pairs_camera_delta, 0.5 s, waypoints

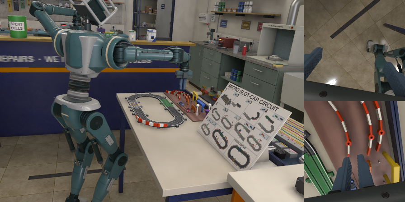R 212 -93 1829, -6 94 33, 98 0 19, 13. L -567 -452 2009, -6 94 33, 82 23 -53, 110. Base. Camera 581, 6 -94 -33

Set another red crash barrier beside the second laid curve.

R: position x=+0 y=+0 z=+0 rotation rx=+0.1 ry=+0.0 rz=-0.1 | L: position x=+0 y=+0 z=+0 rotation rx=+0.0 ry=+0.0 rz=+0.1 | base forward=+0 left=-14 turn_left=+5.6
